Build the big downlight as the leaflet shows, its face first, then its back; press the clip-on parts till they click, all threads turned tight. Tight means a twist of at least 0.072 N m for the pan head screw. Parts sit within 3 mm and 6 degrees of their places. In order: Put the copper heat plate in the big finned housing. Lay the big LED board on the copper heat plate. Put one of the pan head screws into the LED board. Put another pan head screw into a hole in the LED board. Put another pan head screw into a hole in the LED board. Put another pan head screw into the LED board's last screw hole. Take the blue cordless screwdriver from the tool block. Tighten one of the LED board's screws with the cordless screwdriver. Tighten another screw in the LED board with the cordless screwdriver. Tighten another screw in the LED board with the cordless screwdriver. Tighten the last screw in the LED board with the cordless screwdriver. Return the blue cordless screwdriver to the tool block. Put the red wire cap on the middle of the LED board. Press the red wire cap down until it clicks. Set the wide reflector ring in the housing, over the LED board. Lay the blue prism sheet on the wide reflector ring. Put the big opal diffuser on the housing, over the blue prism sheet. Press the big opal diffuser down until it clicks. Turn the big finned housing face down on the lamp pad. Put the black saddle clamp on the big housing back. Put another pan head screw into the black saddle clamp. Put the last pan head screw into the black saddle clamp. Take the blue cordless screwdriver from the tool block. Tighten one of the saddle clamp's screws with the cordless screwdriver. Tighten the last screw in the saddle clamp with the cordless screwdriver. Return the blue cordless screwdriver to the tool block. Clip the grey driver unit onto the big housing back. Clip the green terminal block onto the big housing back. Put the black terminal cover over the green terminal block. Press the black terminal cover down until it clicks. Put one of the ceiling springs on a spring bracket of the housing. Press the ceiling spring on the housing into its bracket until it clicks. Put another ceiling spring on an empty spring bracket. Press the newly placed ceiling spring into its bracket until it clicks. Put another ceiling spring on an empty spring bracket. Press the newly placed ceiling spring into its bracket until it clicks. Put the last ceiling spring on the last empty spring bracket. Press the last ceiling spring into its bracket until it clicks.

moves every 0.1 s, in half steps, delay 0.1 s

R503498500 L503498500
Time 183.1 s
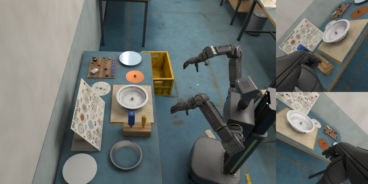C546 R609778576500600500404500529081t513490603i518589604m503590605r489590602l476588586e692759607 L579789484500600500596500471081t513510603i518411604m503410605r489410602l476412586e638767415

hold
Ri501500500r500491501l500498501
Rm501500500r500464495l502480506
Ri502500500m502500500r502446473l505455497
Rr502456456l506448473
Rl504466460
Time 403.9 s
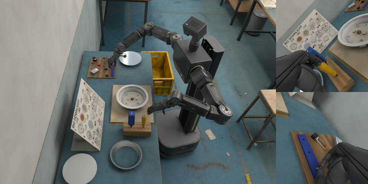C546 R457846648495600494419492442000t515529590i515547592m505536559r492534553l482534548e537772696 L542791485500600500599500485081t513510603i518411604m503410605r489410602l476412586e635764463

R504496496525502523500
R504498496525502520500
R504498496524502518500
R503498497521502518500
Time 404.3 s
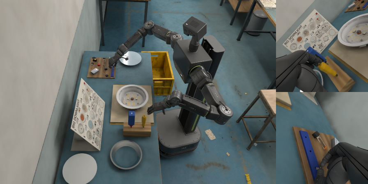C546 R457845648483598509420491441000t515529590i515547592m505536559r492534553l482534548e538771697 L542791484500600500599500484081t513510603i518411604m503410605r489410602l476412586e635764463

R503498497518502516500e497504497
R503498500516502513500
R503498500513502510500
R501498499507502507500
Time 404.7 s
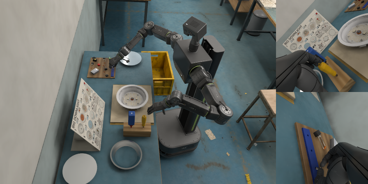C546 R457845648475595520420491441000t515529590i515547592m505536559r492534553l482534548e538772697 L542791484500600500599500484081t513510603i518411604m503410605r489410602l476412586e635764463

hold
hold
hold
hold
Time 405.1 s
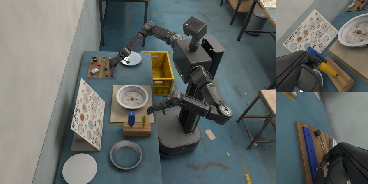C546 R457845648473594522419490442000t515529590i515547592m505536559r492534553l482534548e538773697 L542791484500600500599500484081t513510603i518411604m503410605r489410602l476412586e635764463

R503500500506500503500
R503500500510500507500
R504500499514502511500
R504498499517502514500
R504500499520502514500
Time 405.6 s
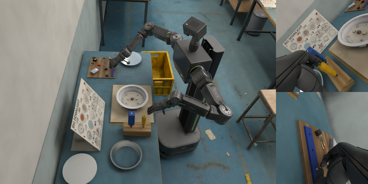C546 R457845648469591527420490441000t515529590i515547592m505536559r492534553l482534548e538774696 L542791484500600500599500485081t513510603i518411604m503410605r489410602l476412586e635764463

R503500497520502514500
R503500497517502514500
R503500497514502511500
R503500497511502508500
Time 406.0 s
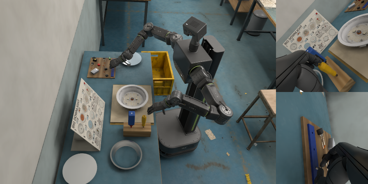C546 R457845647462585537420490441000t515529590i515547592m505536559r492534553l482534548e537775695 L542791484500600500599500485081t513510603i518411604m503410605r489410602l476412586e635764463

R501500499508502506500
R503500500
hold
hold
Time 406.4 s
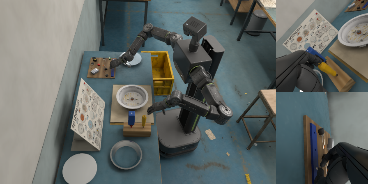C546 R457845647460582542419490442000t515529590i515547592m505536559r492534553l482534548e536776695 L542791484500600500599500484081t513510603i518411604m503410605r489410602l476412586e635764463

hold
R503500500503500503500
R501500499506500506500
R501502499509500508500
R501500499510500507500
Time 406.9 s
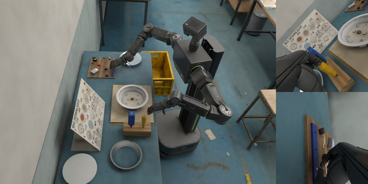C546 R458845647459580543419490442000t515529590i515547592m505536559r492534553l482534548e536777694 L542791484500600500599500485081t513510603i518411604m503410605r489410602l476412586e635764463

R504500499510500507500
R504500499508502506500
R503500500506502506500
hold
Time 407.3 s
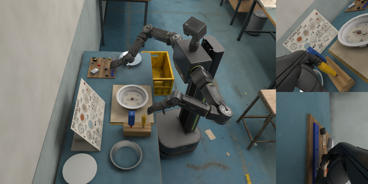C546 R458846647456576548420490441000t515529590i515547592m505536559r492534553l482534548e535778693 L542791484500600500599500485081t513510603i518411604m503410605r489410602l476412586e635764463

R501500501501500501500
hold
hold
R503500500501500501500
R501500499504500504500
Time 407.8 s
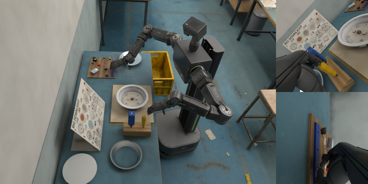C546 R458846647455575549420490441000t515529590i515547592m505536559r492534553l482534548e535778693 L542791484500600500599500484081t513510603i518411604m503410605r489410602l476412586e635764463

R501502499507500504500
hold
hold
R503500500501500501500t501501500i500499500
